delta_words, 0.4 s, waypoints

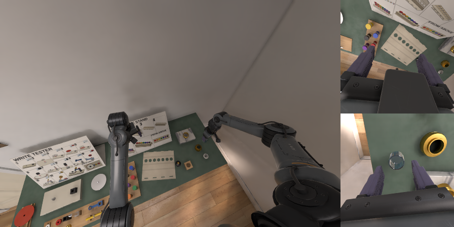R 305 895 376, 0 100 -1, -84 0 -54, 60. L -227 635 259, 0 100 0, 84 0 54, 94. Base. Camera 1792, 0 82 57, 100 0 0

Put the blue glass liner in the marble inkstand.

R right 2 down 37 away 1 tipaway 0 L right 0
